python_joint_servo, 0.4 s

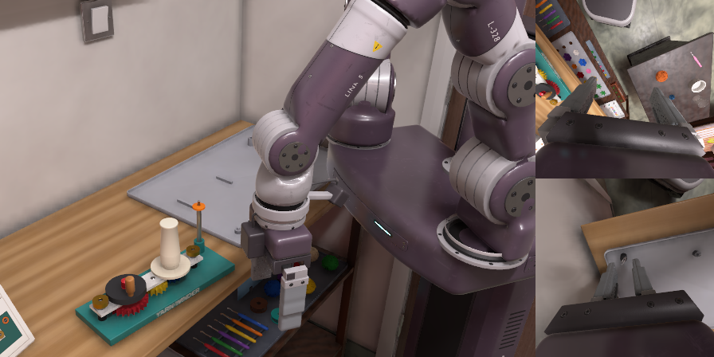R joints 117 37 35 85 0 23 -60, -118 -542 59, 0 0 -100, 84 55 0, 29. L joints -4 15 9 122 0 35 4, 377 168 233, 0 0 -100, 0 100 0, 94. Torso joints 732. Base. Camera 623 717 743, -33 -81 -48, -93 36 5
right.servo_j([2.039, 0.643, 0.613, 1.483, 0.006, 0.404, -1.055])
right.gripper.move(0.029)
left.servo_j([-0.062, 0.261, 0.150, 2.128, -0.001, 0.603, 0.063])
left.gripper.move(0.094)
torso.move(0.732)
base.move(0.000, 0.000, 0.000)

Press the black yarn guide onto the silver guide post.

right.servo_j([2.041, 0.670, 0.613, 1.464, 0.006, 0.397, -0.941])
right.gripper.move(0.022)
left.servo_j([-0.063, 0.261, 0.150, 2.128, -0.001, 0.604, 0.064])
